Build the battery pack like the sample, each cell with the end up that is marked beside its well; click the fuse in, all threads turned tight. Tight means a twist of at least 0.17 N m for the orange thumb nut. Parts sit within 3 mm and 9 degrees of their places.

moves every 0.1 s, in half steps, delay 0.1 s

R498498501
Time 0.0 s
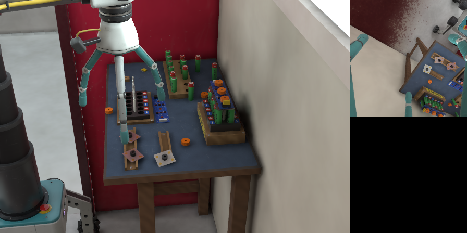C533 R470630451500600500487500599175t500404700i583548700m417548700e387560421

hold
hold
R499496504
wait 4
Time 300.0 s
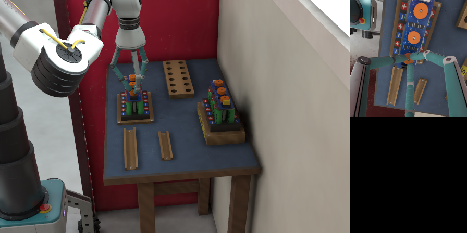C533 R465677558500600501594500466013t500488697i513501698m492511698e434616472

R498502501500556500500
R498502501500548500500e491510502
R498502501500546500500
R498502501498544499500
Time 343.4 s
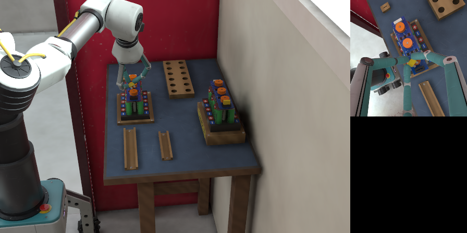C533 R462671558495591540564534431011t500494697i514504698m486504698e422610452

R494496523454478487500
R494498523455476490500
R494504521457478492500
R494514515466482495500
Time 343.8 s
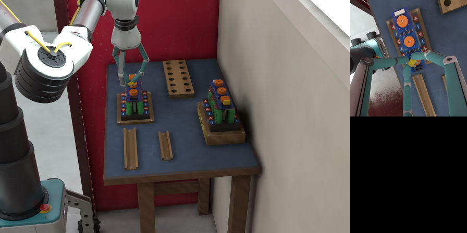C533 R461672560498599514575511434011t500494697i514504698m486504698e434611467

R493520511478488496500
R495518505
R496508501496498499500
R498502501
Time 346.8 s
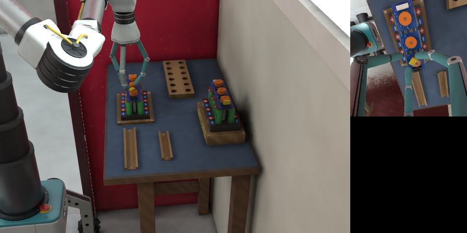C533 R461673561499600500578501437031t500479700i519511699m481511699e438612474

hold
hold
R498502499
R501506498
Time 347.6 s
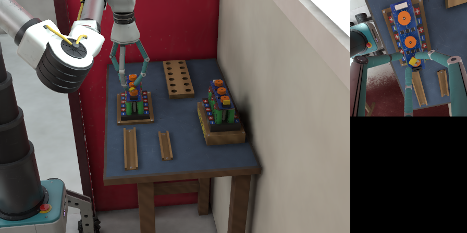C533 R461675561500600500577500437031t500479700i519511699m481511699e437613474

hold
hold
R499500502
hold
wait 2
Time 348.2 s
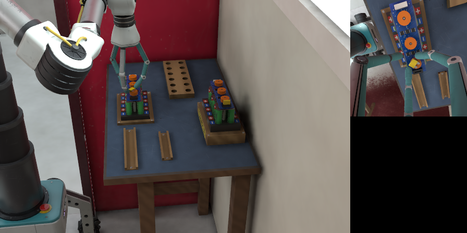C533 R461677561500600500577500437031t500479700i519511699m481511699e437614474

Rt500506499i496497500m503498500
hold
Rt500506500i496498500m503498501
Ri496498500m503498500
Rm504498500
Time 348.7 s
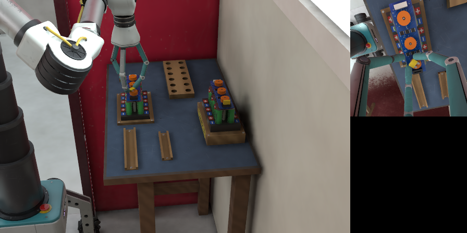C533 R461677561500600500577500437020t500486700i515508699m484509700e437614474

Rt500502499i497498499m504498499
Rt500506498i492496497m509496497
R498498501t500499500i497500500m504499500
Rt500497501m504499500
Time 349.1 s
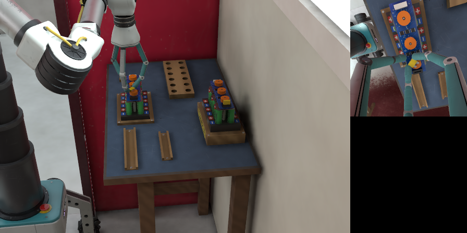C533 R461677561500600500577500437014t500490698i514506699m486507699e437614474

Ri497501500m505500500
Ri496500499
Ri495500499m505499499
Ri494500499m506499499
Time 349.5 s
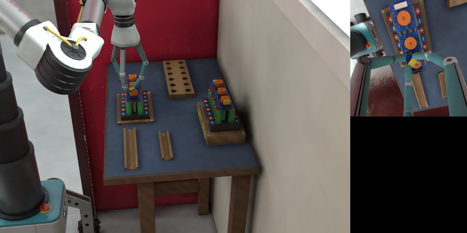C533 R461677561500600500577500437018t500486700i515507700m486507700e437614474

hold
Ri493500498m507499498
hold
hold
Ri492499498m508499498
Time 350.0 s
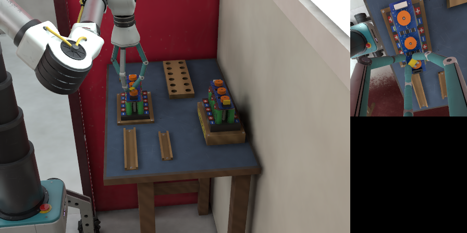C533 R461677561500600500577500437017t500486700i514507700m486507700e437614474

R498490501
R498478499504502501500i491499498
R499470496512506501500i491499497m509499497
R501472490524512504500i490499497e471484438
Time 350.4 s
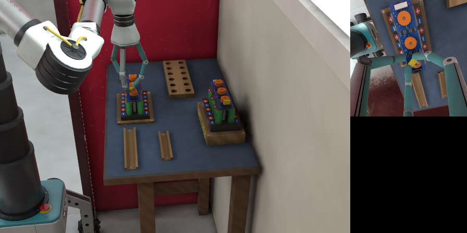C533 R461675561500600501577501436017t500486700i514507700m486507700e436613472

R502482484536518506500e452484418
R503490480543522508500i490499497m510499497
R503496480545522510500
R503498480547522511500i489499497
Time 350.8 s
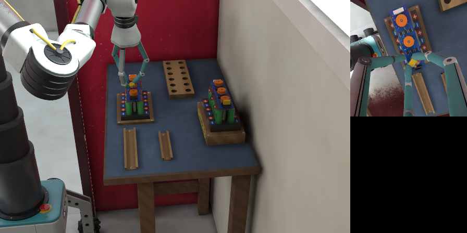C533 R462672560497598522570518430017t500486700i514507700m486507700e427611458

R505500483546522513500m511499497
R505500483546522515500
R505500483545520517500i488499497
R505500483545520517500m512499496
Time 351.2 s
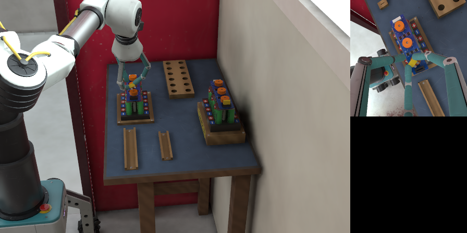C533 R462672558494588548558542430017t500486700i514507700m486507700e415608446

R505502483545520519500i488498496
R505502483545518519500i487498496m513499496
R505504483544518520500
R505504483544516520500
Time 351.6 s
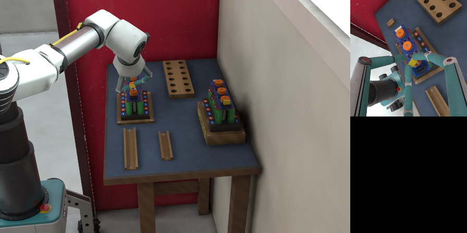C533 R463671556492571570544566439017t500486700i514507700m487507700e406606439

R505504483544514522500i486498496m513498496
R504504485543514524500m514498496
R504504487543512524500
R503504488545510525500i485498496
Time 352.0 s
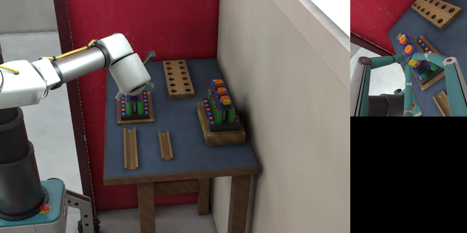C533 R464671554491549587529584455017t500486700i513507700m487507700e401608438

R503504488544508527500m515498496
R503504488544508527500
R503504488544506527500i484497495
R501508490544504527500m516498495
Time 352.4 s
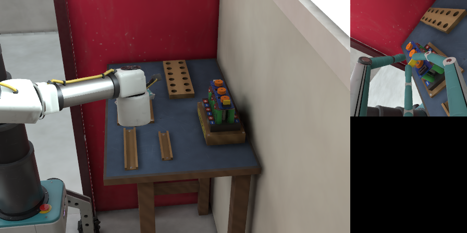C533 R465670552490523597513597478017t500486700i513507700m486507700e398617443

R500516492537502523500
R499526496525500515500m516497495
R498524499514500508500i483497495m517497495
R498516501505500504500
